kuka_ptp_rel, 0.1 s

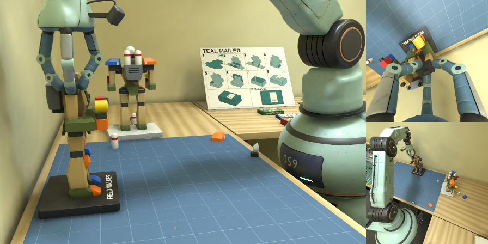R joints -2 36 58 -3 76 -14, 604 8 1018, 0 -4 -100, 96 27 -1, 24, tips 0 -19 146, 17 10 146, -18 11 146. Torso joints 236. Base. Camera 719 646 1099, -45 -86 -23, -89 46 0

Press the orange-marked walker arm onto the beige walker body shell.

PTP_REL {A1 0.01, A2 -0.04, A3 0.24, A4 0.00, A5 -0.21, A6 0.00}
GRIP(9.2)
